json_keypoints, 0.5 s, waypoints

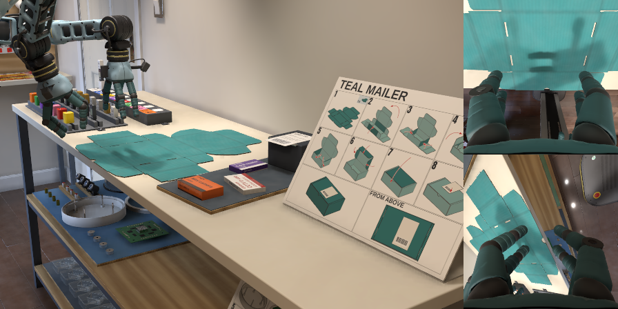R 341 50 941, 35 -6 -94, -87 34 -35, 39, tips 19 -28 131, 19 28 131, -19 28 131, -19 -28 131. L 498 150 950, -1 1 -100, 7 -100 -1, 112, tips 19 66 131, 19 -66 131, -19 -66 131, -19 66 131. Base. Camera 19 -1390 1275, 46 85 -28, 88 -48 -1
{"right": {"points": [298.9, 57.1, 1052.8, 366.4, 40.0, 950.8, 315.0, 60.2, 930.3], "thumb": [18.6, -27.5, 131.2], "index": [18.6, 27.6, 131.2], "middle": [-18.6, 27.6, 131.2], "ring": [-18.6, -27.6, 131.2]}, "left": {"points": [499.6, 149.6, 1069.7, 503.1, 84.7, 949.3, 493.9, 216.0, 950.1], "thumb": [18.6, 66.1, 131.0], "index": [18.6, -66.1, 131.0], "middle": [-18.6, -66.1, 131.0], "ring": [-18.6, 66.1, 131.0]}, "base": [0.0, 0.0, 0.000]}

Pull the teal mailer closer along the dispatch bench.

{"right": {"points": [238.8, 45.5, 992.2, 317.5, 49.3, 896.9, 263.5, 47.8, 871.0], "thumb": [18.6, -27.9, 131.2], "index": [18.6, 28.2, 131.3], "middle": [-18.6, 28.2, 131.3], "ring": [-18.6, -28.2, 131.3]}, "left": {"points": [530.5, 131.7, 985.8, 535.2, 66.1, 865.7, 525.6, 197.4, 865.8]}}
